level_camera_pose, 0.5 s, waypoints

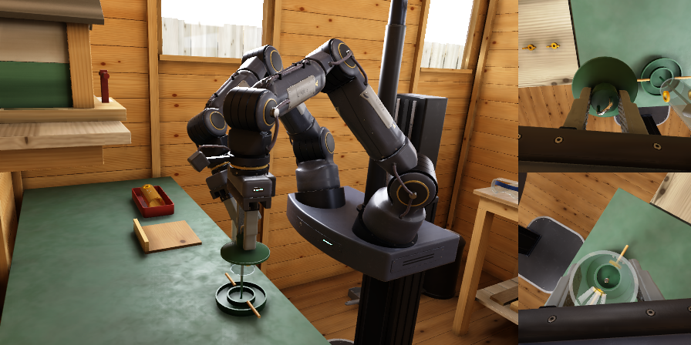R -8 340 806, 44 87 -23, -46 0 -89, 57. L -9 301 634, 1 100 0, -31 0 95, 32. Base. Camera 550, 1 28 96, 100 -5 0
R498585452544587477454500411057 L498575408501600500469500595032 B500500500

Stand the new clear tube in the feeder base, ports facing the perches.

R498600452544587477454500411053 L498575408501600500469500595000
